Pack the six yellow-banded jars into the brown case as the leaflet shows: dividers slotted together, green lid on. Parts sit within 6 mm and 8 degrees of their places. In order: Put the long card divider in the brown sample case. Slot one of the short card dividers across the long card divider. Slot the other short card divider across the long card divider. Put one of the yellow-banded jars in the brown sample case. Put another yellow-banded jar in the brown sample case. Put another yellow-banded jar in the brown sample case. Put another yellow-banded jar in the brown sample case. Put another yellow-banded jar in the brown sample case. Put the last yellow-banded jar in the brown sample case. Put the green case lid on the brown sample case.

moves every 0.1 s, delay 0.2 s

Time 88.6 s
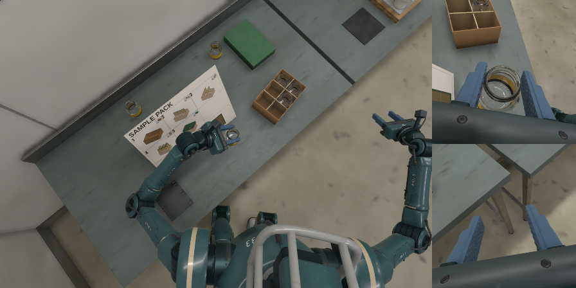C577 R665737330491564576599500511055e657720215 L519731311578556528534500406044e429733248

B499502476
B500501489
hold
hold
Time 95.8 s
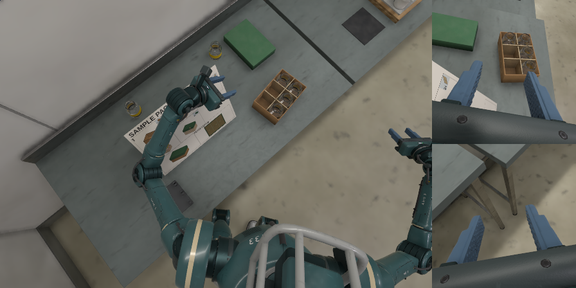C577 R674737319497564577600500504055e658720205 L501698345566556550561500420055e432715269

L443496498500497501500
L443499498500497501500e479495479
L444500498500496500500e482496480
L444500498500496500500e483495480
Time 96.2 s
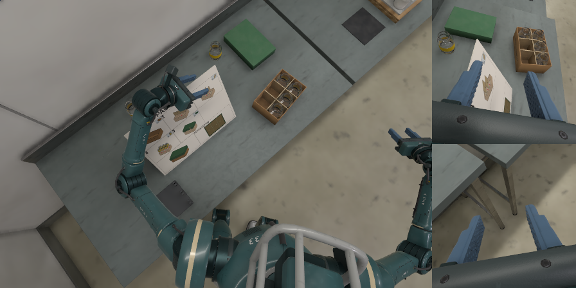C577 R674737319497564577600500504055e658720205 L477695344563556553565500424055e421712260

L443500498500497501500
L443500498500497501500
L443500498500496500500
L444500497500496500500
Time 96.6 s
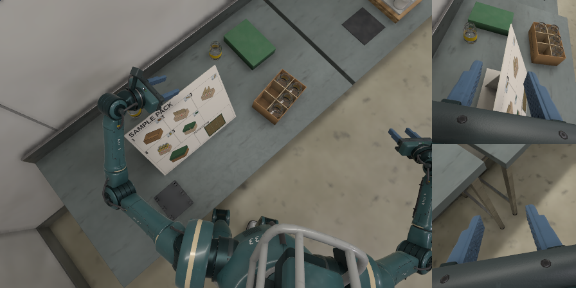C577 R674737319497564577600500504055e658720205 L452695343560557556569500427055e414709252

L444500497500496500500
L444501498500496501500e494489496
L443503498500496501500e496489500
L444509498500496500500
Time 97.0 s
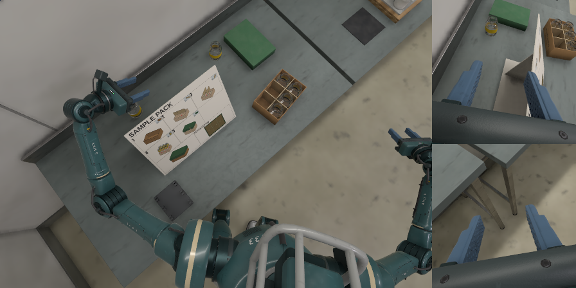C577 R674737319497564577600500504055e658720205 L428695341557556560573499431055e410705247

L447517498499495500500
L456530499499495501500
L465542500500495501500
L477551501500495501500
